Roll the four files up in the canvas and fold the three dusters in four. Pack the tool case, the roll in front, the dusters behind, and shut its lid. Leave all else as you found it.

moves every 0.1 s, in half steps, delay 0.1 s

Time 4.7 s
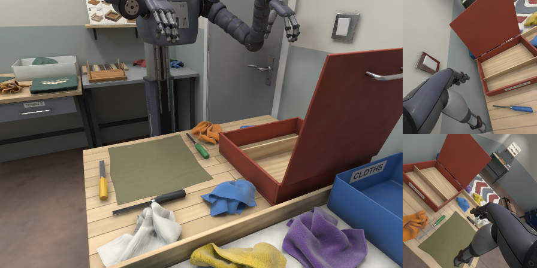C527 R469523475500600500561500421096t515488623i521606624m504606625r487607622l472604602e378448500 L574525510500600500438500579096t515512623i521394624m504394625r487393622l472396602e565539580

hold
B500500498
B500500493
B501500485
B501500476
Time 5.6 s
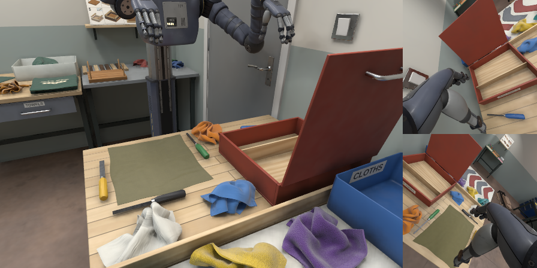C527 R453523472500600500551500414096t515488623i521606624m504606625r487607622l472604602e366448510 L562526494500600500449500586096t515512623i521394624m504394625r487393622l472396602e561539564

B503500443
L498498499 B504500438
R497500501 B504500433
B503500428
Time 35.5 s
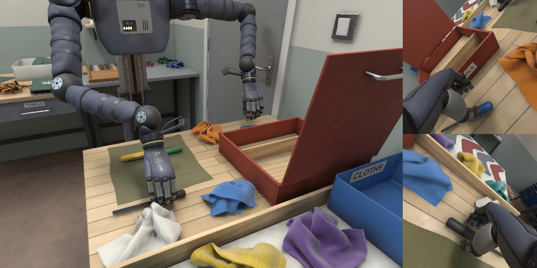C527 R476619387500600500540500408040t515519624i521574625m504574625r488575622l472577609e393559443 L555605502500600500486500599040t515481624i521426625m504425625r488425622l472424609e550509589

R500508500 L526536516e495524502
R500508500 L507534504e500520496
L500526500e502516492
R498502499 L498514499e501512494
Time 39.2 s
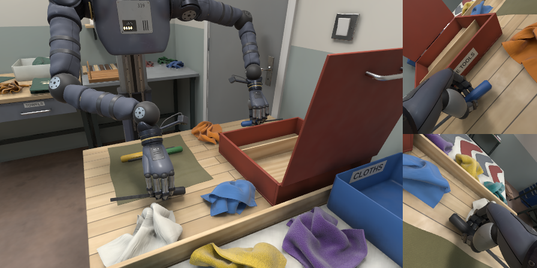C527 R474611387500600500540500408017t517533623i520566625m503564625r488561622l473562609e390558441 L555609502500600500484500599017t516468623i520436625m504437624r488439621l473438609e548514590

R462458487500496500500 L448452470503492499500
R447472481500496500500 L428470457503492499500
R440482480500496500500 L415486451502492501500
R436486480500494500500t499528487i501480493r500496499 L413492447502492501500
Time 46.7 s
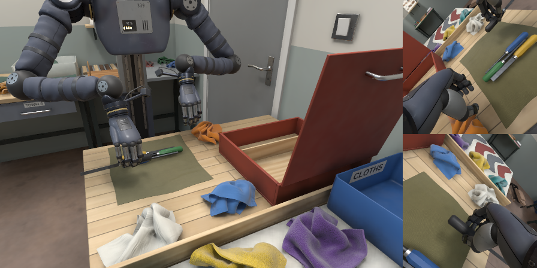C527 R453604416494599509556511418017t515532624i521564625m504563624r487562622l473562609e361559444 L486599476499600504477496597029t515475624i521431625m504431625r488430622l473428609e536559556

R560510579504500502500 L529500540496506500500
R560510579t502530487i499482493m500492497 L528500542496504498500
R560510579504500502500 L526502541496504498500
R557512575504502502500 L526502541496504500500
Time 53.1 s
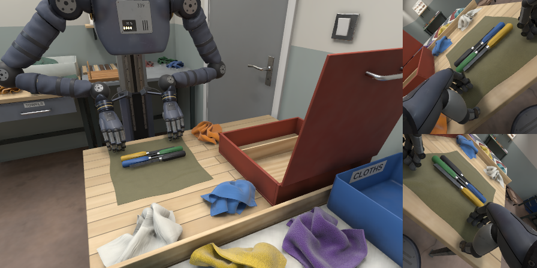C527 R419621461502600497555497416044t515517624i521577625m504576625r487577622l473580609e326555471 L467620482501600497471504596045t515483624i521423625m504423625r488423622l473421609e518570564

L500502500
R500504500 L500502500
R500506500 L500504500
hold
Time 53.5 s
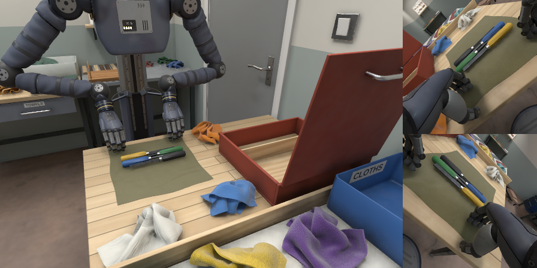C527 R419621461502600497555497416044t514517624i521577625m504576625r487577622l473580609e326556471 L467621482501600497471504596045t515483624i521423625m504423625r488423622l473421609e518570564

Rt501499501
R498506499
Rt502499501
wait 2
Rt501505500i500495500m500496500r500495500l500496500 Lt500495500i500505500m500504500r500505500l500505500
hold
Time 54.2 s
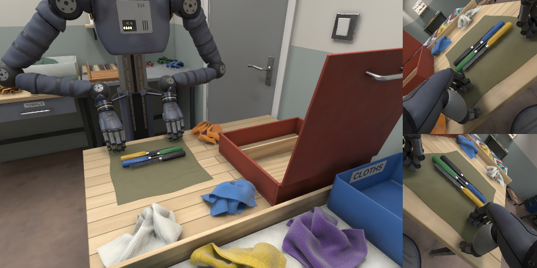C527 R419621461502600497555497416044t514517625i521576625m504576625r487577622l473579609e326556471 L467621482501600497471504596044t515483624i521424625m504424625r488423622l473421609e517570564

Rm500496500r500495500l500496500 Lm500504500r500506500l500505500
R498506499t501506499i500496500m500496500r500495500l500496500 Lt500496500i500504500m500504500r500506500l500505500
Ri500496500m500496500r500495500l500496500 Li500504500m500504500r500506500l500505500
Rt501505500i500496500m500496500r500495500l500496500 Lt500497500i500504500m500504500r500506500l500505500
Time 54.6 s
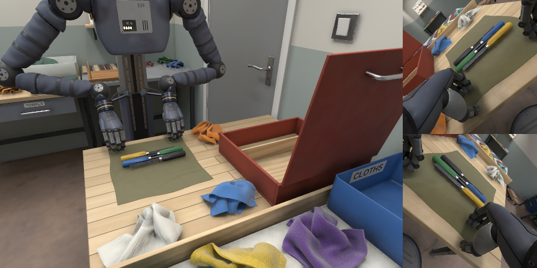C527 R419621461501600498555497416035t515520624i521569625m504570625r487569622l472573609e326556471 L467621482501600497471504596031t515477624i521431625m504430625r488432622l472429609e517570564

Rt500505500i500496500m500496500r500495500l500495500 Lt500497500i500504500m500504500r500506500l500505500
Ri500496500m500496500r500495500l500495500 Lt500497500i500504500m500504500r500506500l500505500
Rt500505500i500496500m500496500r500495500l500495500 Lt500497500i500504500m500504500r500506500l500505500
Rt500506500i500496500m500496500r500495500l500495500 Lt500497500i500504500m500504500r500506500l500505500
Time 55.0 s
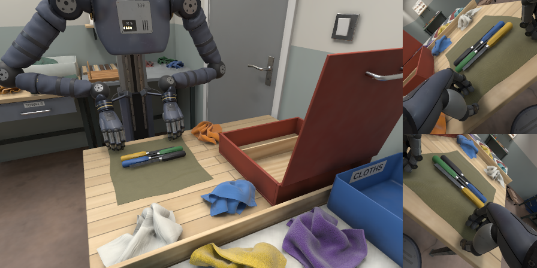C527 R419621461502600497555497416029t515522624i521565625m504565625r487564622l472568609e326556471 L467621482501600497471504596024t515474624i521435625m504434625r488438622l472434609e517570564

R498504499i500496500m500496500r500495500l500495500 Lt500496500i500504500m500504500r500506500l500505500
Rt500507500i500496500m500496500r500495500l500494500 Li500505500m500504500r500506499l500505500
Rt500507499i500495500m500496500r500495500l500494500 Lt500496500i500505500m500504500r500506499l500505500
Rt500507499i500495500m500496500r500495500l500494500 Lt500496500i500505500m500504500r500505500l500505500
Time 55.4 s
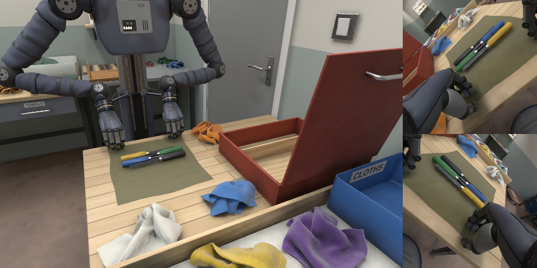C527 R419621461502600497555497416018t515527625i521559625m504560625r487557622l472560609e326555471 L467621482501600497471504596014t515470624i521441625m504440625r488447621l472441609e517570564

Rt500507499i500495500m500496500r500495500l500494500 Lt500496500i500505500m500504500l500505500
Ri500495500m500496500r500495500l500494500 Lt500496500i500505500m500504500l500505500
Rt500505500i500495500m500495500 Lt500496500i500505500m500504500
Rt500505500i500495500m500495500 Lt500496500i500505500m500504500
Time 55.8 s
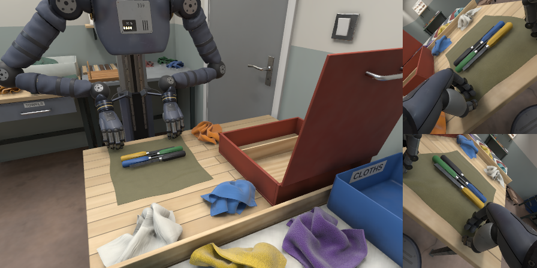C527 R419621461502600497555497416010t514530624i521554626m504556625r487552622l472554610e326555471 L467621482501600497471504596005t515465624i521446626m504444625r488449622l472446609e517570564

Rt501506500i500496500m500495500 Lt500496500i500505499m500504500r500504500l501505500
Rt501507500 L500502500t500496500i500506499m500504500
Rt501507500 Lt500496500m500505500
Rt500508500i500496499m500495500r500496500l500496500 L500504500t500495500m500505500
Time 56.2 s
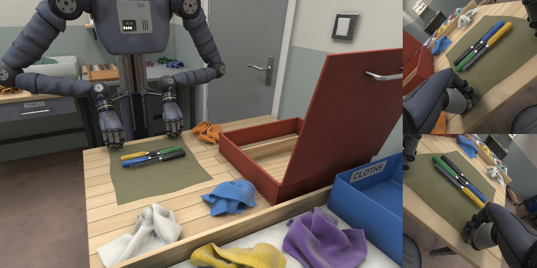C527 R419621461502600497555497416001t515535625i521551626m504551625r487551622l472553609e326555471 L467621482501600497471504595000t515462624i521450625m504449625r488452622l473451609e517570564

Rt500508499 Lt500495500m500505500
R500506496t500509499 Lt500494500
Rt500509499 L501506498t500493499
R500506496 Lt500492499
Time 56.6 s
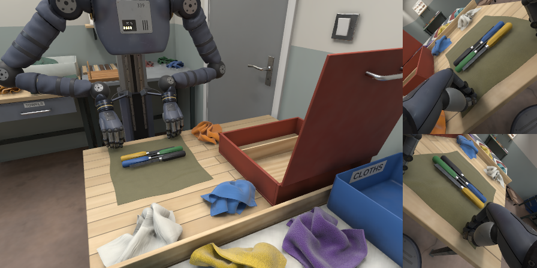C527 R419621461502600497555497416000t514539626i521549625m504547626r487547622l472549609e326555471 L467621482501600496471504596000t515460626i521450625m503453626r488453622l473451609e517570564

Rt501509497i500497499m500498499 Lt501488496i499506498m501503499
R499504497t502519492i499490496m501495497 L503504499t503476490i498513495m501506497
Rt504533485i498483492m501492495 Lt505464481i498520491m502510495
Rt505540479i497478489m502490494 Lt505463479i498522489m501510494
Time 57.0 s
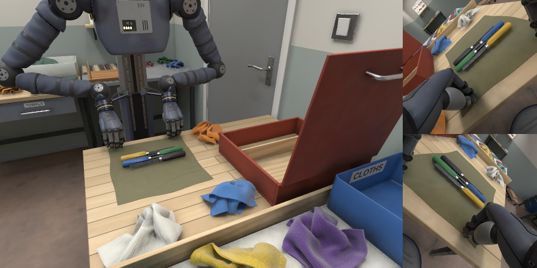C527 R419621461502600497555497416000t514544624i521549625m503546625r487547622l472549609e326556471 L467621482501600497471503596000t513456624i520450626m503454625r488453622l473451609e517570564

L501502498
R500502500t506536481
R500504500t507533482 L500502500
hold
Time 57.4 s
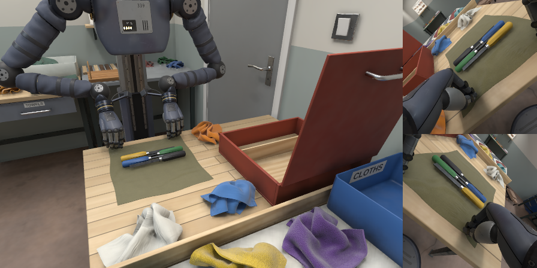C527 R419622461502600497555496416000t513548624i522549625m502546625r487547622l472549609e326556471 L467622482501600497471504595000t515454624i522449626m506454625r488453622l473451609e517570564

hold
L500504500
R500506500
hold
hold
R500504500
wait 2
R500502500 L500500500
R501498498 L500496500
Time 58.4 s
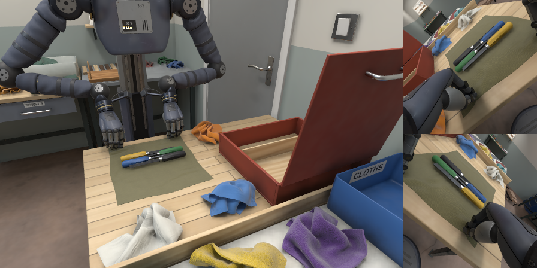C527 R419622461502600497554496416000t513548624i522549625m502546625r487547622l472549609e326556471 L467621482501600497471504595000t515454624i522449626m506454625r488453622l473451609e517570564

R501492498 L501490498
R501486498 L501486498
R501484498501500498500 L501484498
R501484498 L501484498
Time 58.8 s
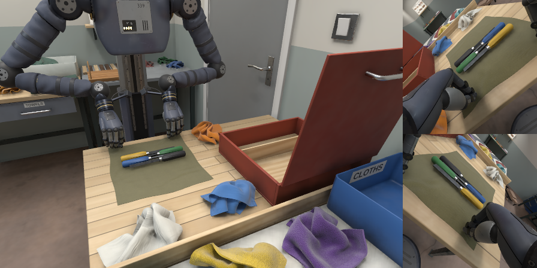C527 R419620460502600497555496416000t513548623i522549625m502546625r487547622l472549609e326555471 L467619482501600497471504596000t515454624i522449626m506454625r488453622l473451609e518570564

R501486498 L501488498t500503501i499501500m498495501r500496500l500496500
R501490498t502495501i499501500m502504500r500504500l501504500 L500492500
L500496500t500501500i499503499m498496500
Rr500503500 Lt500494497i499506497m499500499
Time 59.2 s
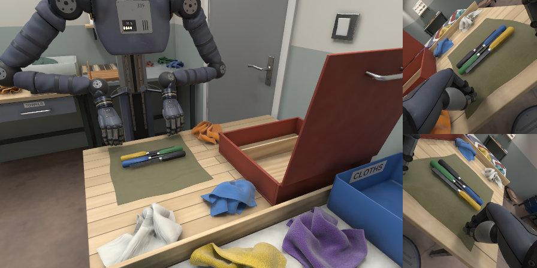C527 R419617460502600497555496416000t514545624i522553626m504549625r487550622l473552609e326554470 L467617482501600497471504596000t515457625i522447626m504451625r488449622l473448609e518570564

Rt501505497i500494498m500500499l500501500 Lt501491497i499507497
Rt501509496i500492497m500499500
Rt500504498i500495498m499500500 Lt501497499i499503499m501500500
Rt500500499i499497499m500501501 Lt500498499
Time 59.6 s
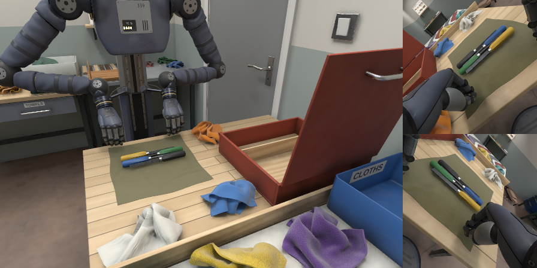C527 R419617460502600497555496416000t514546623i523552626m504549624r487551622l473553609e326554470 L467617482501600497471504596000t515456624i522447626m504450625r488449622l473448609e518570564

Lt500499499
Rm500502501 Lt500498499
Lt500497499
Li500503499
R501500498502500501500t500495501i501504501m499507502r500506501l499506501 L501500498502500501500t500503500i500497501m499494501r499495500l499494501
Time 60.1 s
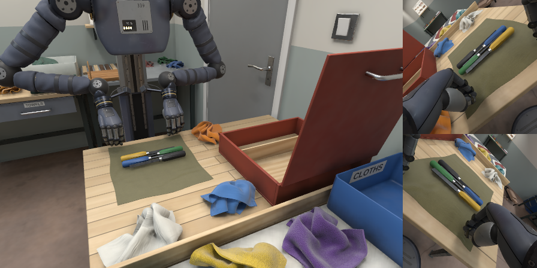C527 R419617460502600497555497416000t514544623i522552626m504549625r487551622l473553609e326554470 L467617482501600497471503596000t515457624i522448626m505450625r488449622l473447609e518570564

R502500496504498502500t499481502i501516502m499515502r500517501l498516501 L501500494504502502500t500517501i501488501m499486501r499483501l498483501
R505500491504498502500t500472501i501522501m499525501r500522501l499520501 L504500488504504502500t500523500i501477500m499473502r500478501l499480501
R507502490504496502500t500475500i500521500m500518500r501516500l501520499 L503502486504504500500t500525500i500478499m500481500r501484500l500484500
R508502489505496503500t500486499i499515499m501513499r501509499 L503502486506504501500t500515500m500487499r501491499l501491499
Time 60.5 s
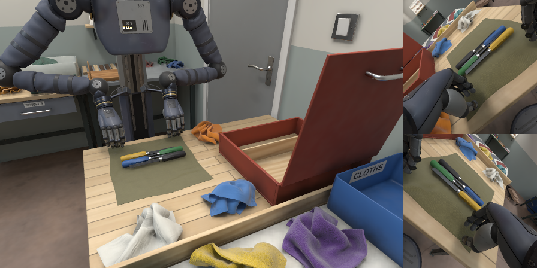C527 R421617458501600500556500417041t514518624i523574627m503573626r488572623l472575610e326555468 L468617480500600500473500596039t515480624i522426626m504427626r488428622l472427610e518570562

R508502489504496505500i499507498m501507499r500507499l501508499 L502502488t500508500m500495499r500493499l501492499
R508502489t501499500 L503502486502502501500t500502500l501494499
R507504490i499500499 L502504488i499500500
R506504489i499499500 L504504488
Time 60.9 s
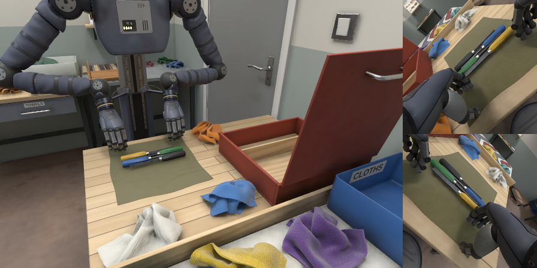C527 R422618456499600502557502418048t515515624i522579626m504578625r487578622l472580610e328555466 L468618477499600502474498597046t515484624i521423626m504423626r488422622l473421609e518570559

R506504489t500501501 L504504488
R505506491m500499500 L503506490
R505506494 L502508492
R504508497 L500508496
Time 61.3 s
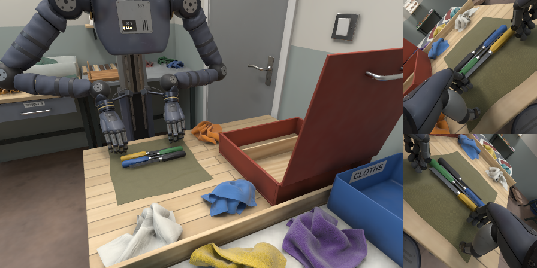C527 R423619454499600502557502418046t515516625i521577626m504577625r487578622l472580610e329556466 L469619475500600502474498597046t515484624i521423626m504423626r487422622l473420609e518571558

R500508500 L501508498
R497508501 L500506500
R500506500 L499506502
hold
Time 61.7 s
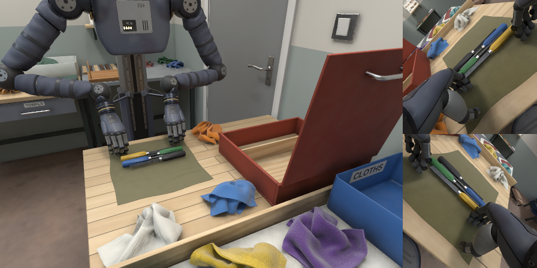C527 R423621454499600502557502418046t515516625i521577626m504577625r487578622l472580610e330556466 L469620475500600502474498597046t515484624i521423626m504423626r487422622l473420609e518571558

R500500500
hold
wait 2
R500504500 L500502500
R500506500 L500504500
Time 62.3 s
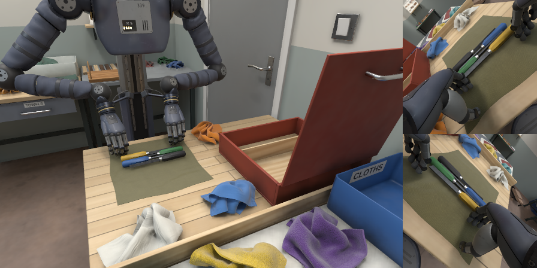C527 R423621454499600502557502418046t515516625i521577626m504577625r487578622l472580610e330556466 L469621475500600502474498597046t515484624i521423626m504423626r487422622l473420609e518571558

R500508500 L500504500
R499508502 L500504500
R499508502m501501500 L500504500
L500506500
